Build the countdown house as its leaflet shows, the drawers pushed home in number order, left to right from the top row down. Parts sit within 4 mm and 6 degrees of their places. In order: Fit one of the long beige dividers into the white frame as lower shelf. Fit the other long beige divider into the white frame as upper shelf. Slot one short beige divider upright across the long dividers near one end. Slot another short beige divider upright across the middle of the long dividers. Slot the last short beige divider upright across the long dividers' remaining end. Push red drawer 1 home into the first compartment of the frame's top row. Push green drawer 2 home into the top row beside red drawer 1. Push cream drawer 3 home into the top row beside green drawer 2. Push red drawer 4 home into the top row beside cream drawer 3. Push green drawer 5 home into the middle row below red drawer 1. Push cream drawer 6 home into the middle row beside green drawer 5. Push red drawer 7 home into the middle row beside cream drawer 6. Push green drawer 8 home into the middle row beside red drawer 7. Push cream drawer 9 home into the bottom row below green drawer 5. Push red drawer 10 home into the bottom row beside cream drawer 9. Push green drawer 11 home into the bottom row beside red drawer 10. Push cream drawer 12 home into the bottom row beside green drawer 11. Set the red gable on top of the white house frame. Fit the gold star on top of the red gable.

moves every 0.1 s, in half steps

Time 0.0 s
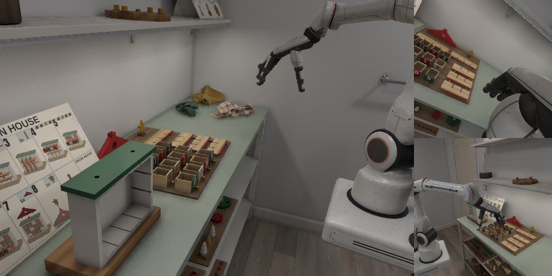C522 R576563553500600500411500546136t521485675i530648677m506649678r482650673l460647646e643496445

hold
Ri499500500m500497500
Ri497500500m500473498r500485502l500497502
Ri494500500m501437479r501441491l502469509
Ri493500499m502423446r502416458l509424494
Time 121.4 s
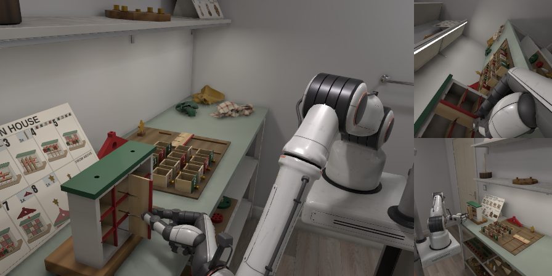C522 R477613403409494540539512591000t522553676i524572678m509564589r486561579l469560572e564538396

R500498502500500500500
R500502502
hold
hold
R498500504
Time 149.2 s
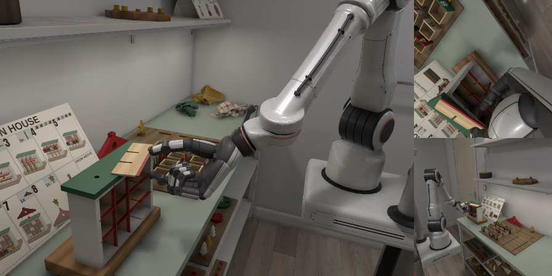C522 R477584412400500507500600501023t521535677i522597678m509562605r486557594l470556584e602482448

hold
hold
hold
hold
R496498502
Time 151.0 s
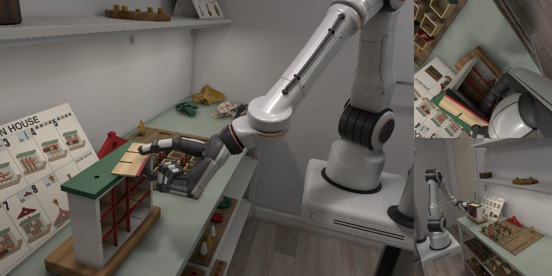C522 R472584413400499508499600499015t522541677i522591678m509562605r486557594l470556584e599483447

Rt500504500i500495500
Rt500504500i500494500
Rt499504500i500494500
Rt499504500i500494500
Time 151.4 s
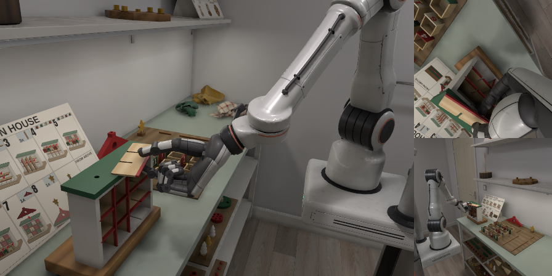C522 R472584413400499508499600499006t521546677i522584678m509562605r486557594l470556584e599483447

Rt500504500i501494500
Rt500505500i501494500
Rt500505500i501494500
Rt500505500i501494500
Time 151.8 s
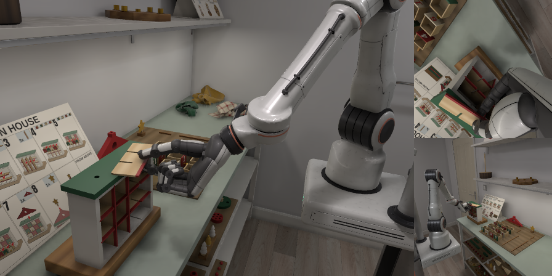C522 R472584413400499508499600499000t521551677i523578679m509562605r486557594l470556584e599483447

Rt500505500i500495500
Rt500505500i500498500
R502496502t500503499i501495498
R506492500t501509497i502489496m500500497r500500497l500500498
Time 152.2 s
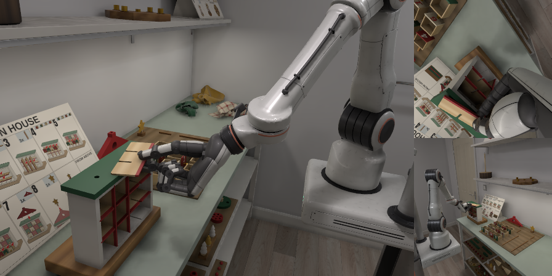C522 R472584413400499508499600499000t521553677i523575679m509562605r486557594l470556584e599482447

R514486497506500500500t502516494i503483493m500499495r500500496l501500496
R524482495514498501500t502521493r500500496l501501496
R536486495530496505500t502522492m500500495r500500496l501501496
R542494494546496504500t502520493i502488495m500500496r500500496l501501497
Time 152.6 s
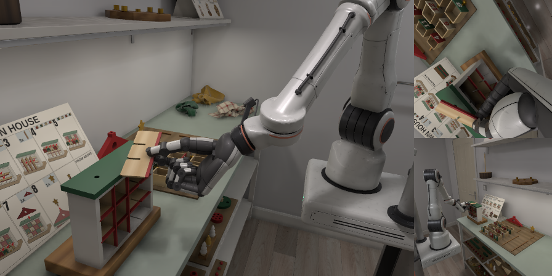C522 R478581411400497505498599517000t521551677i524570677m509562599r486557588l470557579e602482447

R542512494556498502500m500500496r500501496l501501497
R536526495562498501500m500500496r500501496l500501497
R528538499564502499500m500500496r500501496l500501497
R522546501566504497500m500500496r500501496l500501497
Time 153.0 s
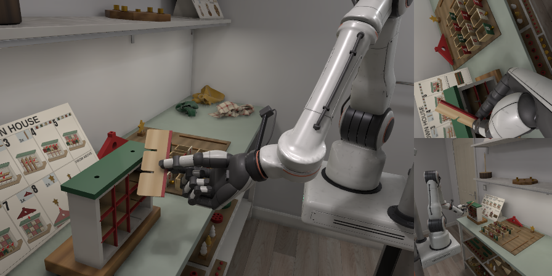C522 R485587410400498502499581559000t521551677i524570677m509562593r486558583l470558575e596485437

R516552501564508495500i502489495m500501496r500501496l500501497
R512556504564512495500
R508558504562516495500t503520493m500502498r499502498l500501498
R504560502560522496500
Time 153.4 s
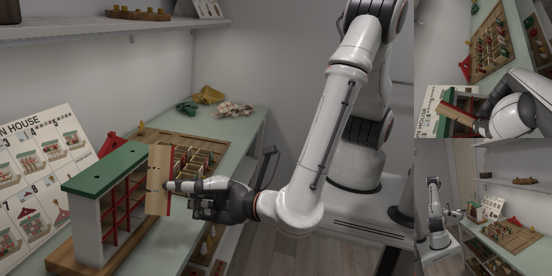C522 R487599411401501511510544589000t521551677i524570677m509563590r486560580l469560572e583498417

R500560502554528496500
R496558502548530498500
R488550504538534500500
R482544507526538503500
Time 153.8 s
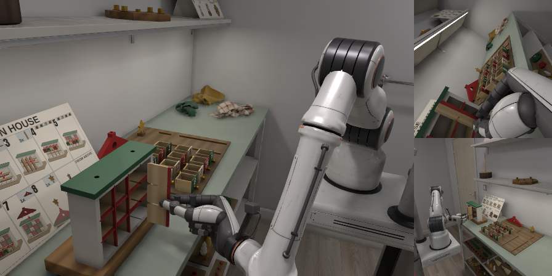C522 R486610412406497534533513593000t521551677i524570677m509564590r486560580l469560572e570522401

R484528507514526503500
R488514506506512504500
hold
hold
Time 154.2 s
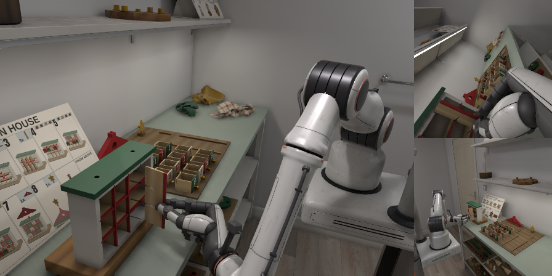C522 R484613413410494543542510590000t521551677i524570677m509564590r486560580l469560572e565532398

hold
R500500504500496502500
R500500508498492502500
R502500512498488502500
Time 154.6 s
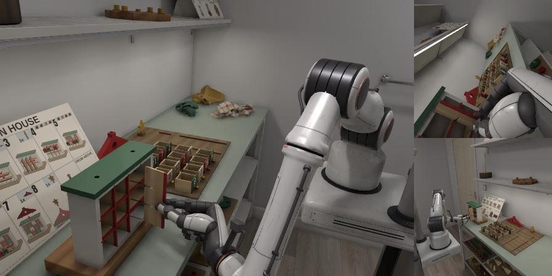C522 R484613414408493540539510591000t521551677i524570677m509564590r486560580l469560572e565532399

R504500512496486504500
R504500510496488504500
R502500508498492502500t504521493i502490496m500500499r500501499
hold
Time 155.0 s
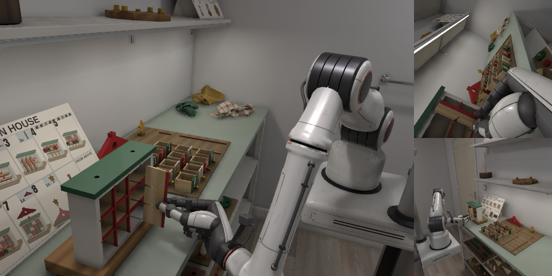C522 R484614415405491531530513594000t521551677i524570677m509564589r486560579l469560572e566529400

hold
R502498502
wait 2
R496500502
R492500502
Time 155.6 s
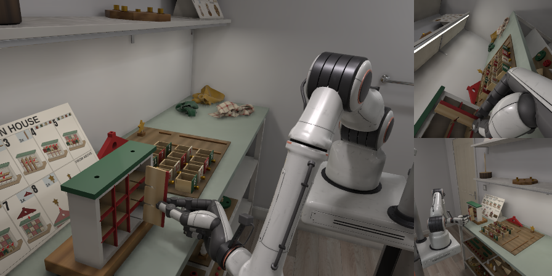C522 R484614416405492532530513594000t521551677i524570677m509564589r486561579l469560572e566529400

R492498504
R492496504
R494498504
R496498504
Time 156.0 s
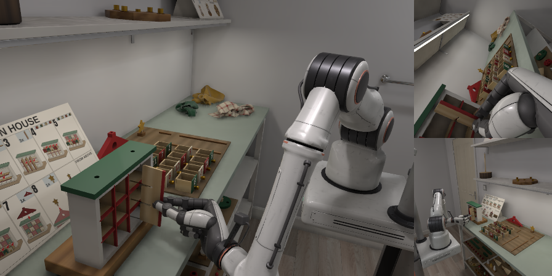C522 R482614416405492532530513594000t521551677i524570677m509564589r486561579l469560572e565529400

R498500502
R498502502
R496498504498500496500
R496494504496500494500
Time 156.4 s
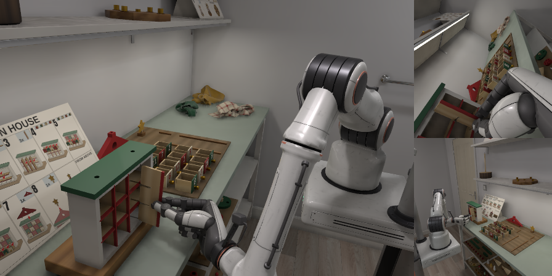C522 R481614416405493532531513594000t522551677i525570677m509564589r486561579l469560572e564529401

R496492504496500492500
R496494504496500492500
R494494504
R494496504t504522493i501491497
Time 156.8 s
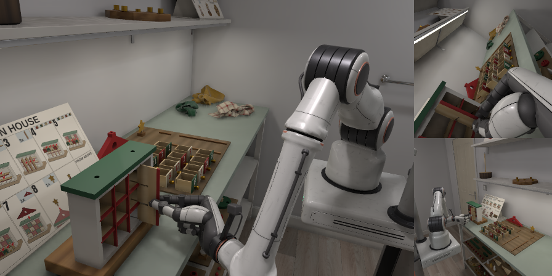C522 R479613417405498532531514594000t522551677i525570677m509564589r486561579l469560572e565526403

R494498504
R494496504
R492498504
R492498506t505520493i502488495
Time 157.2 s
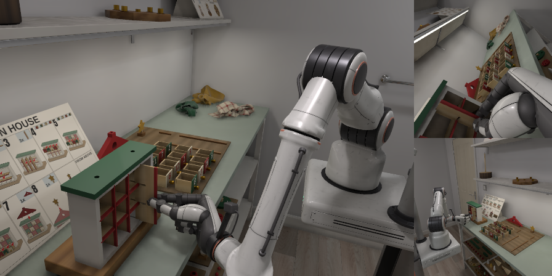C522 R478613418405498532531514594000t521553677i524572678m509564589r486561579l469560572e564526403

R490498506
R490498504
R490498506
R488498506
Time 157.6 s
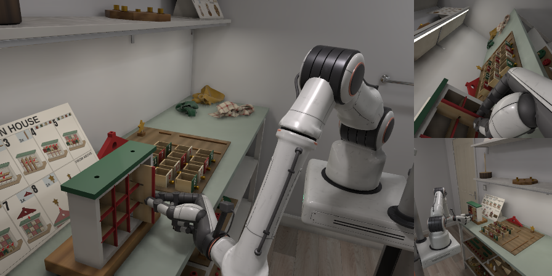C522 R476613418405498532531514594000t521555676i523574678m509564589r486561579l469560572e563526404

R488498506
R488500508
R488500508
R488498508
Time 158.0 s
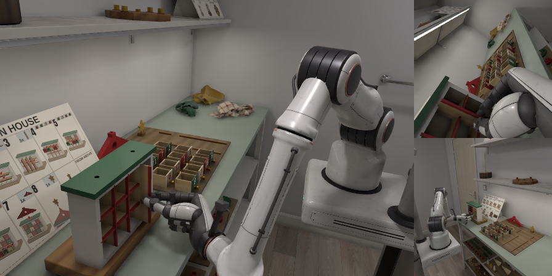C522 R473613419405498532531514594000t521555676i523574678m509564589r486561579l469560572e562527405

R488498508
R488498510
R490498510
R490498508
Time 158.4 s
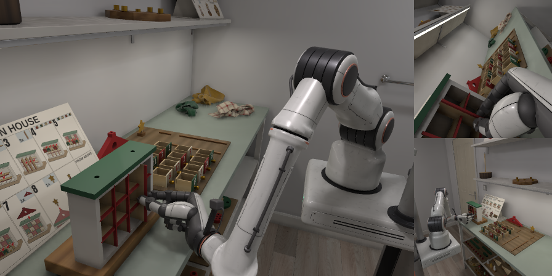C522 R471613420405498532531514594000t521554676i524574678m509564589r486561579l469560572e561527405

R490500508
R490500510
R490498510
R490498510
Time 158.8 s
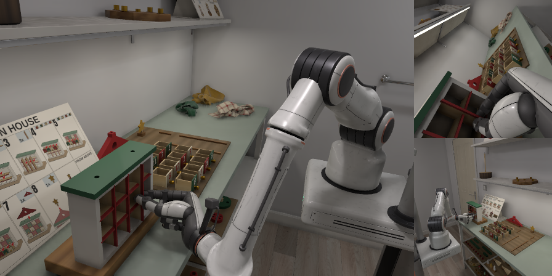C522 R468613420405498531531514594000t521554676i524574678m509564589r486561579l469560572e560528406

hold
hold
R502500506
hold
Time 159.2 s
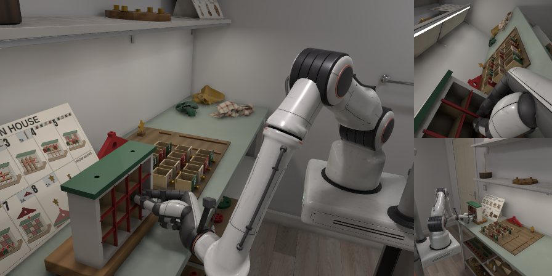C522 R467613421405498531531514594000t522554676i524573678m509564589r486561579l469560572e559528406

R502498502500500500500
hold
hold
hold
R502498502
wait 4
Rt502509497i501494498
R502500506t500499500i500501500
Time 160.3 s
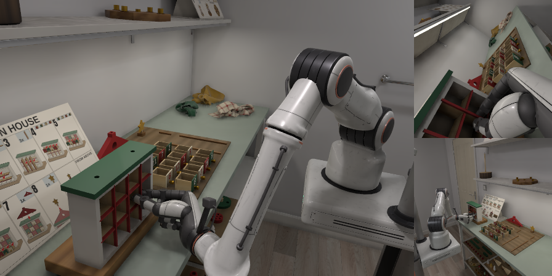C522 R467613421405498532531514594000t521554676i523574678m509564589r486561579l469560572e559528406

Rr501500500l499500500
Rt500499500i500502500
Rt500499500i499503500
Rt500498500i499504500
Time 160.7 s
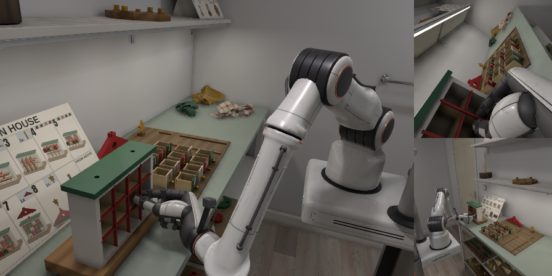C522 R468613421405498531531514594000t521551677i523576678m509564589r487561579l468560572e559528406

R502498502t500491500i498512500m500500503r499497504l502497503
Rt500484499i498517500m500498510r499497509l502496505
Rt500482500i498520500m500499507r499498507l501498505
Rt500483500i499519500m499499510r500499504l501499504
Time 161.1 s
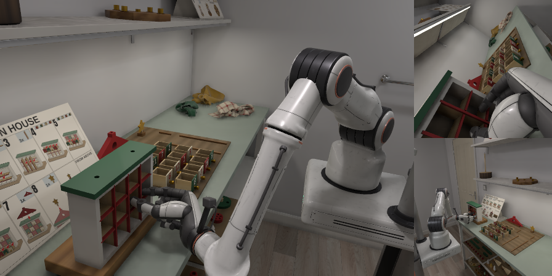C522 R468613421405498531531514594023t521534676i521595678m509562597r486558587l469556577e559528406

Rt500491500i500512500m499500508r500500503l501499507
Rt500497500i500508500
Ri499507500r500500503l500500505
Ri499507500m500500502r500500503l500500502
R504498506i499508501r500500503
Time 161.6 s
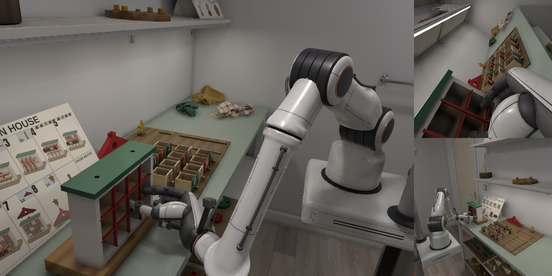C522 R467613421405498531531514594031t521528676i522601677m509562604r486557591l469555584e559528406

R506498504r500500503
R516500501i499509501
R528500497
R542496496490500508500
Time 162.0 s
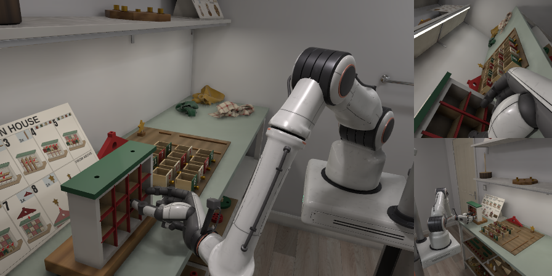C522 R470613420405498531531514594034t521528676i522605678m509562605r486557593l470555584e561527405

R554494502477500523500
R553490514462502540500i500498500
R543486532448504552500i500495500
R536484545440508558500
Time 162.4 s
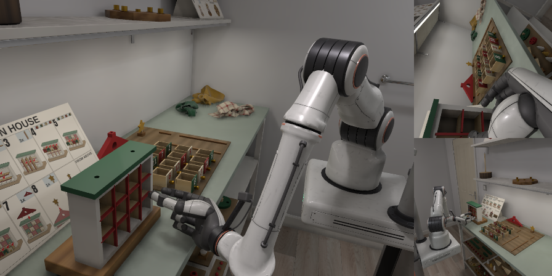C522 R481610423408480535523546586035t521528676i521608678m509562605r486557594l470555584e565522406

R530486553438514559500
R528492557436518561500i500498500
R524496559434522563500
R522498561432524563500
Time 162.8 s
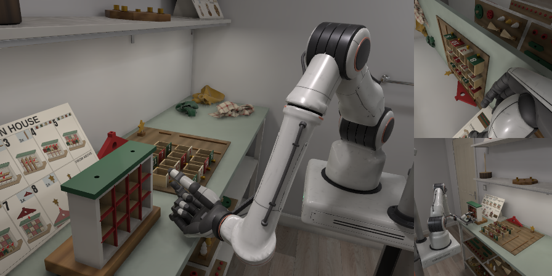C522 R488608436429462559499585552033t521528676i521605678m509562605r486557594l470555584e566515411

R520496561432528563500
R518496559436530561500
R516496557436534563500
R514496559439536565500
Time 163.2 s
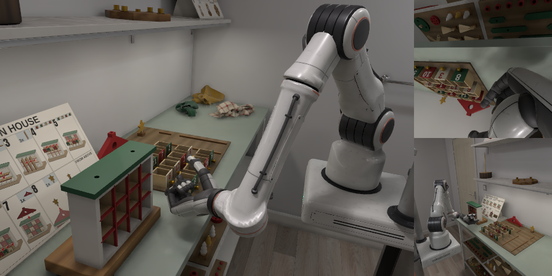C522 R494608450463472589461591512033t521528676i521605678m509562605r486557594l470555584e568506420

R512494560441538564500
R508492560441542564500
R504490558444544562500
R498490560449546564500
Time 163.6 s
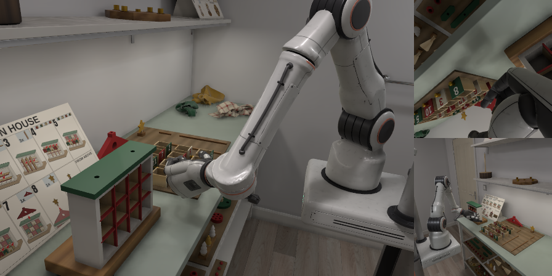C522 R497609464500505600422563497033t521528676i521605678m509562605r486557594l470555584e572497432

R497490562451548564500
R495490562451550566500
R495490562455550566500
R495490564457552566500
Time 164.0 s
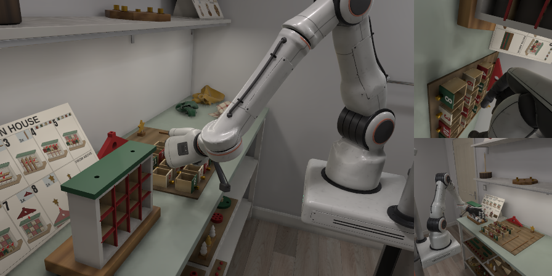C522 R497609475522542588404525512033t521528676i521605678m509562605r486557594l470555584e577491444

R495492564459554566500
R497492566461556566500
R499494568463558566500
R499496568465558563500
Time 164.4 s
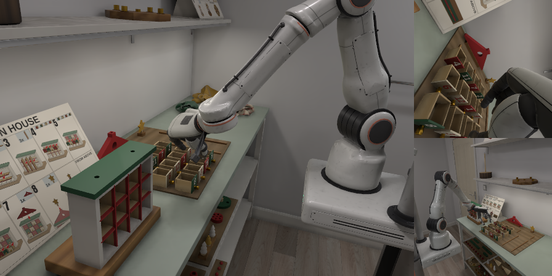C522 R496610489522582554419485556033t521528676i521605678m509562605r486557594l470555584e583487453

R501498566467560563500
R503500564469560563500
R503504566469564563500
R503508562470564561500
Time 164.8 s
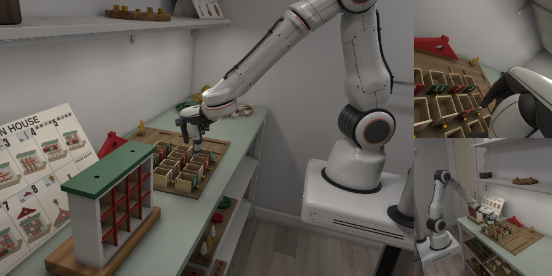C522 R494611502496597525464475590033t521528676i521605678m509562605r486557594l470555584e587485459

R506514558470566561500
R506518548472562557500
R506524538474558551500
R505526526480546541500
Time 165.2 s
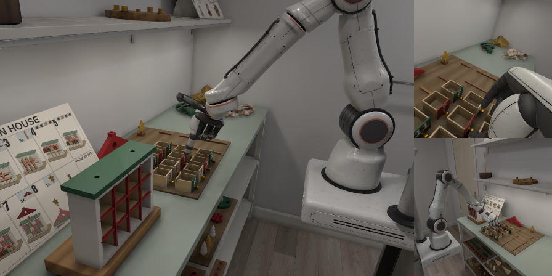C522 R493615512463592513518493598033t521528676i521605678m509562605r486557594l470555584e586485463

R504522512491526522500
R502514504498510506500
R502506500
R502500500500500500500
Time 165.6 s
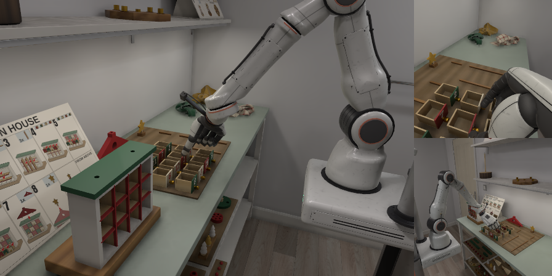C522 R493619514455588514530500595033t521528676i521605678m509562605r486557594l470555584e583487464

hold
hold
R500508500
R498520502
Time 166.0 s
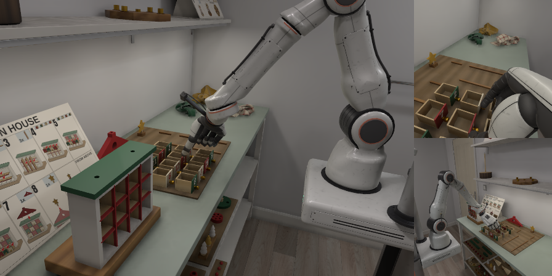C522 R493619514455588514530500595033t521528676i521605678m509562605r486557594l470555584e583487464

R498532502500502500500
R496536502
R492528502
R488514504
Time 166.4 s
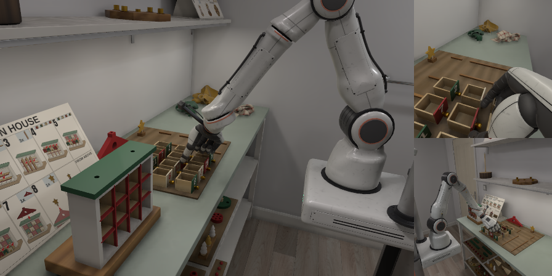C522 R492626514456588515531500595033t521528676i521605678m509562605r486557594l470555584e576490465

R488504504
R492502504
R496498502
hold
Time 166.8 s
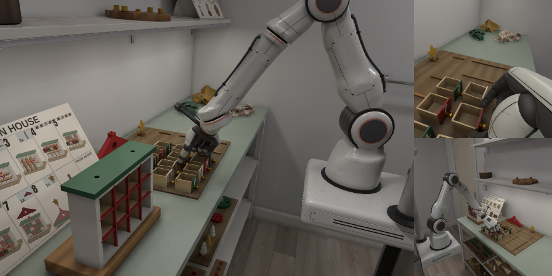C522 R489627515456588515531500595033t521529676i521605678m509562605r486557594l470555584e574491465

R502498500500500500500
hold
Rt500502500i500496500
Rt500504500i500494500
Rt500504500
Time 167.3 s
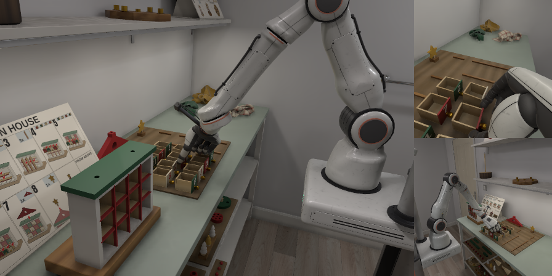C522 R489627515456588515531500595032t521529676i521603678m509562605r486557594l470555584e574491465

Rt500504500i500494500
Rt500504500i500494500
Rt501500500i500498499
Rt501505499i501493498m500500498r500500499l501501499
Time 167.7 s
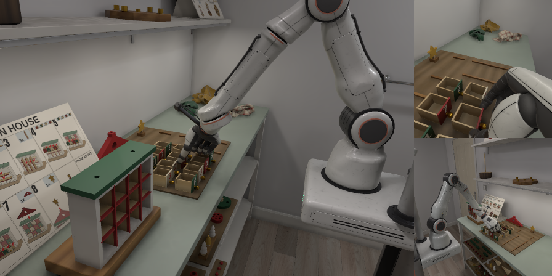C522 R489627515456588515531500595026t521532677i522598679m509562605r486557594l470555584e574491465

Rt501511498i501488497m500499495r500500496l501501496
R502496500t501516497i502486497
R502490502i501487497m500500495r500500496l501501496
R502482502t501516497i502486497m500500495r500500496l501501497
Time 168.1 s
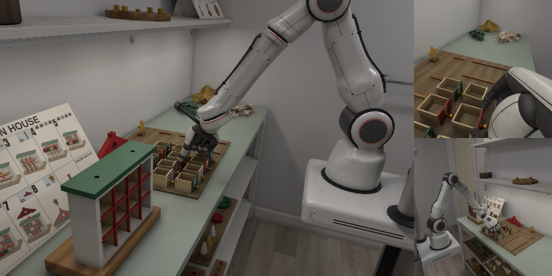C522 R489626515456588515531500595025t521533676i522597678m509561599r486557589l470557580e574491465

R502464500i501486497r500500496l501501497
R502448498m500500496r500501496l500501497
R502438488m500500496r500501496l500501497
R503438472
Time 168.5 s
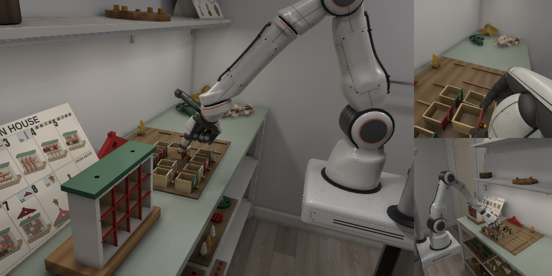C522 R489615513456588515531500595024t521533677i521597678m509561594r486558584l470558576e582487464

R504448444m500500496r499501496l500501497
R507462420
R506472402500502502500m500501497r499501497l500501498
R506478394
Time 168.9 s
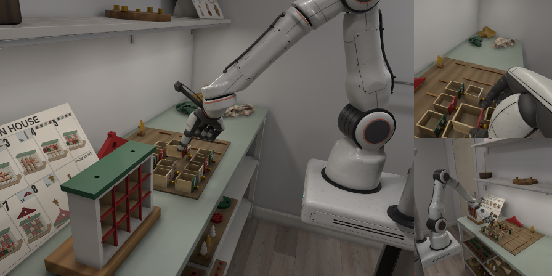C522 R490607495455588516532500595025t521533677i521597678m509562590r486559581l469559573e589484458

R508482392m500502499r500502499
R508484394500500500500
R508484392
R506484390
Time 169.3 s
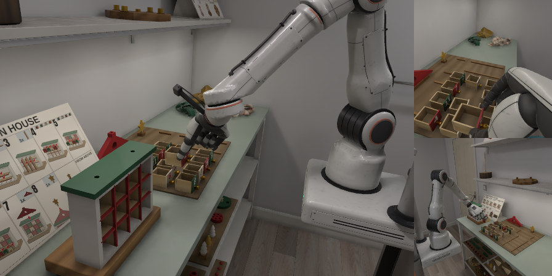C522 R492603471455588517533499594025t521533677i521597678m509563590r486560580l469559573e590484452

R506484392498500502500
R506486392
R506486390
R504484392
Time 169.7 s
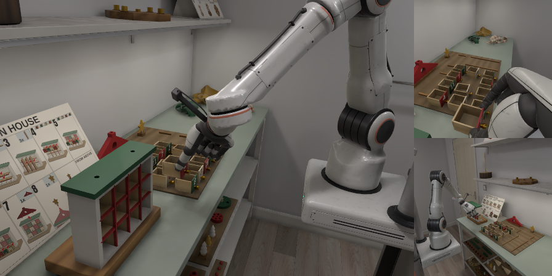C522 R492600447454587517533499594025t521533677i521597678m509563590r486560580l469559573e589486445

R500484392
R494484390498500502500
R484484393
R478484393
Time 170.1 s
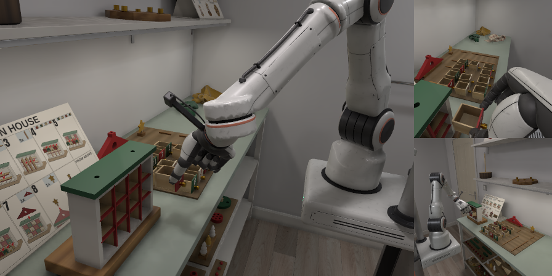C522 R490596424454587518534499594025t521533677i521597678m509563590r486560580l469559573e585490435

R474484395498500502500
R472484395
R470484395t500515497m500501499r499501499l500500499
R468484397
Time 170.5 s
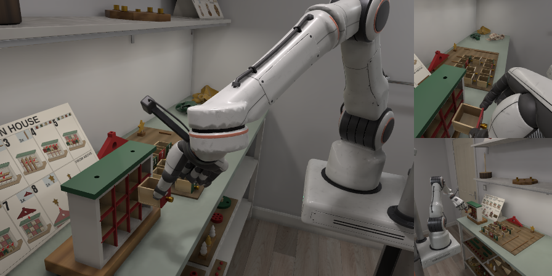C522 R484592401454587518535499594026t521533676i521597678m509564589r486561580l469559572e577498423

R464486405500500502500
R460486414500500504500
R461490436
R462492461
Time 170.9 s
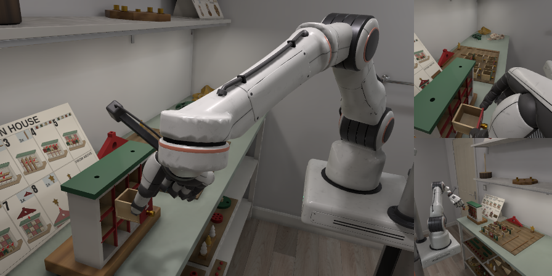C522 R476590384454586519536499593026t520533676i521597678m509564589r485561579l469559572e570511412

R471496485
R484498499
R494498502
hold
